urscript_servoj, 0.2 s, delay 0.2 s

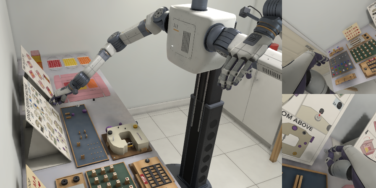R joints 38 50 -68 71 9 -43 84, 612 -451 28, 14 -12 -98, 87 -45 18, 0, tips 33 78 94, 28 110 122, 5 40 64, -10 38 59, -22 37 54. L joints -49 74 100 122 96 -102 17, 319 472 535, 0 0 -100, -100 0 0, 96, tips 15 12 123, 21 -106 124, 4 -106 125, -13 -107 122, -28 -104 102. Torso joints 837. Base. Camera 939 921 859, -48 -74 -48, -85 53 4
servoj([0.6707, 0.8746, -1.1866, 1.2372, 0.1554, -0.7523, 1.4671]) # right
rq_move(255) # right
set_thumb([0.033, 0.078, 0.094]) # right
set_index([0.028, 0.110, 0.122]) # right
set_middle([0.005, 0.040, 0.064]) # right
set_ring([-0.010, 0.038, 0.059]) # right
set_little([-0.022, 0.037, 0.054]) # right
servoj([-0.8608, 1.2963, 1.7414, 2.1242, 1.6785, -1.7775, 0.2893]) # left
rq_move(0) # left
set_thumb([0.015, 0.012, 0.123]) # left
set_index([0.021, -0.106, 0.124]) # left
set_middle([0.004, -0.106, 0.125]) # left
set_ring([-0.013, -0.107, 0.122]) # left
set_little([-0.028, -0.104, 0.102]) # left
set_torso([0.837])
set_base([0.000, 0.000, 0.0000])

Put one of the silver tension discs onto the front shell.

servoj([0.7257, 0.6984, -1.2090, 0.9862, 0.0451, -0.8315, 1.4392]) # right
set_middle([0.005, 0.041, 0.064]) # right
set_ring([-0.010, 0.037, 0.059]) # right
set_little([-0.021, 0.038, 0.055]) # right
servoj([-0.8589, 1.2950, 1.7447, 2.1277, 1.6807, -1.7808, 0.2914]) # left
set_base([0.000, 0.000, -0.0002])
